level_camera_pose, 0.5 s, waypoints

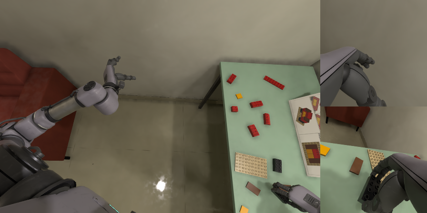R 550 767 -134, 0 100 0, -66 0 75, 57, tips 14 11 124, 24 84 125, 5 84 125, -12 41 57, -27 39 53. L -163 585 419, 51 56 66, 65 25 -72, 96, tips 15 12 123, 26 -106 124, 5 -106 125, -16 -106 122, -40 -102 103. Base. Camera 832, 0 93 36, 100 0 0
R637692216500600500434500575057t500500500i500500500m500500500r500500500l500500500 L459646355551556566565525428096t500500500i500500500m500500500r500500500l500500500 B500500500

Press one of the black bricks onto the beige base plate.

R636691221500600500445500584043t504541488i498478496m500478494r500501499l500501498
